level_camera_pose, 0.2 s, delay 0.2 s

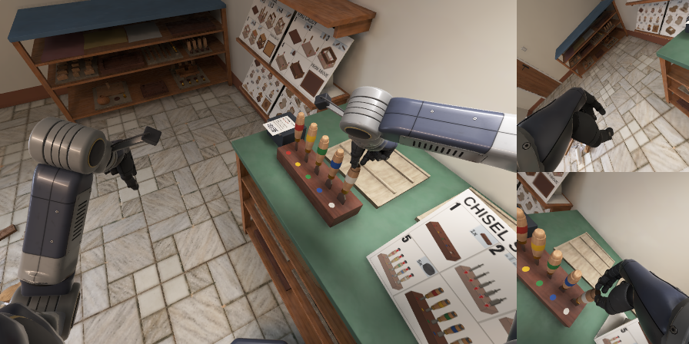R 248 451 419, 0 100 0, 74 0 67, 8, tips 15 35 124, 24 57 126, 6 58 125, -10 40 66, -21 39 60. L -290 445 362, 0 100 0, 38 0 -92, 17, tips 15 -25 125, 15 -69 126, 6 -43 74, -10 -41 66, -21 -39 59. Base. Camera 688, 0 76 65, 100 0 0
R562613355500600500574500567008t500500500i500500500m500500500r500500500l500500500 L427611340500600500538500408017t500500500i500500500m500500500r500500500l500500500 B500500500

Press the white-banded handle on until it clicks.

R562616355500600500574500567005t500502500i500500499m500499500r500501500l500499500 L428611340t500501500
